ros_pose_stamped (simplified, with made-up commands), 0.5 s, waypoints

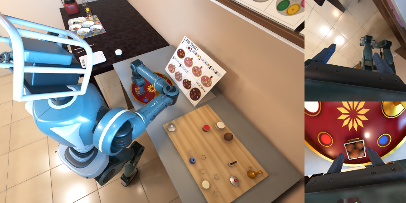R 459 -5 49, 1 0 -100, -53 -85 -1, 68. L 247 329 238, 0 0 -100, 0 -100 0, 110. Base. Camera -62 -446 848, 48 31 -82, 52 -85 -1
right_pose: {position: {x: 0.4587, y: -0.0048, z: 0.0489}, orientation: {x: -0.962, y: 0.274, z: -0.003, w: 0.002}}
right_gripper: {position: 0.0678}
left_pose: {position: {x: 0.2472, y: 0.3287, z: 0.2381}, orientation: {x: 1.000, y: 0.001, z: 0.000, w: 0.000}}
left_gripper: {position: 0.1100}
base: {forward: 0.0000, left: 0.0000, turn_left: 0.000}

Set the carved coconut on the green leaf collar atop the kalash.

right_pose: {position: {x: 0.4566, y: -0.0397, z: 0.0844}, orientation: {x: -0.962, y: 0.274, z: -0.003, w: 0.002}}
base: {forward: -0.0001, left: 0.0001, turn_left: 0.000}
